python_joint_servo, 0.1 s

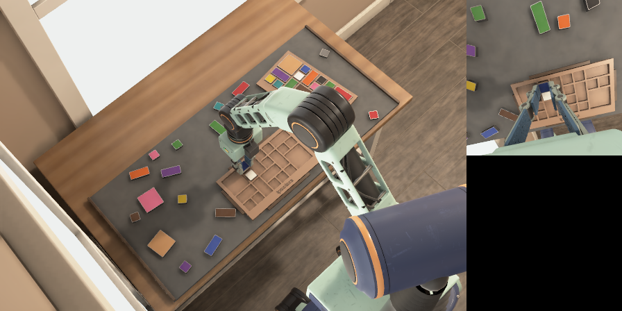R joints -7 29 -3 115 3 36 2, 466 35 52, 0 0 -100, 0 -100 0, 23. Torso joints 324. Base. Camera -90 438 1547, 36 -24 -90, -66 -75 -7
arm.servo_j([-0.125, 0.512, -0.056, 2.007, 0.052, 0.625, 0.035])
arm.gripper.move(0.023)
torso.move(0.324)
base.move(0.000, 0.000, 0.000)

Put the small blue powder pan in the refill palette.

arm.servo_j([-0.125, 0.521, -0.055, 2.007, 0.053, 0.616, 0.035])
arm.gripper.move(0.018)
